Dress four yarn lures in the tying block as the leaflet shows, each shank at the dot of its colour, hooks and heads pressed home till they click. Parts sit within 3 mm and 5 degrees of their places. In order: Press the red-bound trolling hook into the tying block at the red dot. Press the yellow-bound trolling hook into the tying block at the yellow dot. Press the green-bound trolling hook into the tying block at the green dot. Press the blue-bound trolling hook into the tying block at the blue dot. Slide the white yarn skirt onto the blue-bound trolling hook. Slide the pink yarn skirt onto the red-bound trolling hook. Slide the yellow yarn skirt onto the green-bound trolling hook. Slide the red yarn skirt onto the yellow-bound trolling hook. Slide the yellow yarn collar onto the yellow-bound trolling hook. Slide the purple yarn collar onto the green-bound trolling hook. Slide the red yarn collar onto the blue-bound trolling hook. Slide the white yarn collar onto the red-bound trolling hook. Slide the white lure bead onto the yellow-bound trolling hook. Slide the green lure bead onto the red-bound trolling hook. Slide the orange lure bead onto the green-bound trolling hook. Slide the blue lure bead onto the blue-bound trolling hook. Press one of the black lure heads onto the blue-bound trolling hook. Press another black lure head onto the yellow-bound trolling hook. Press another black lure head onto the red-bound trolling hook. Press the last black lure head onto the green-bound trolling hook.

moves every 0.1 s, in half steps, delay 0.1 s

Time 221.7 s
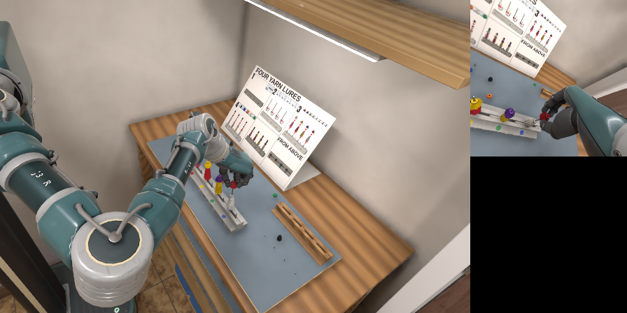C541 R516647390500600498594500533012t516533625i524561626m506560625r490541561l478540555e471594301

R497508500t500505498i499495498
hold
hold
hold
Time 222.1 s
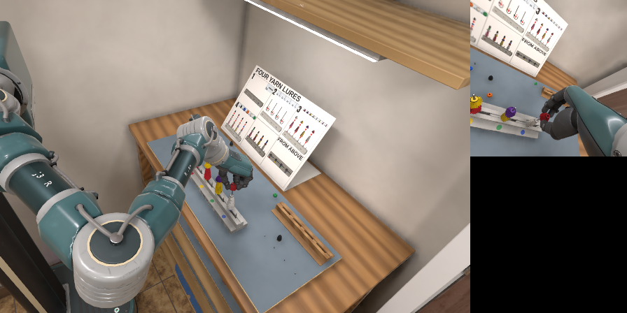C541 R516649390500600498594500533012t515533624i524560626m506559625r490541561l478540555e471594301

hold
R499510501
R499522501
R497528500
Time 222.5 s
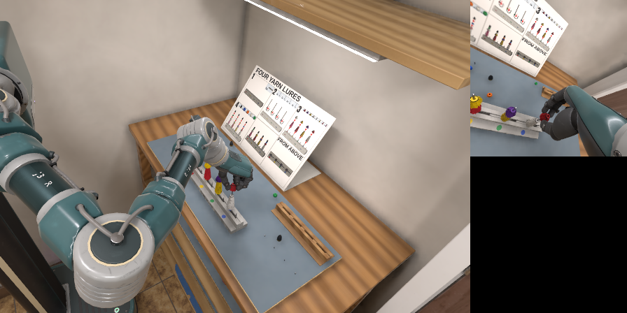C541 R516650390500600498594500533012t515532624i524560626m506559625r490541561l478540555e471595301

R497528500
R496524501
R497518503
R499510501
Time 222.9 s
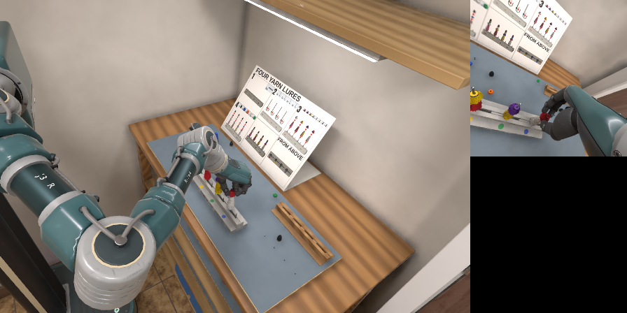C541 R516656390500600498594500533012t515532624i524560626m506559625r490541561l478540555e471597301

Rt500505499i500497499
hold
hold
Rt500503500i499499500m500499500
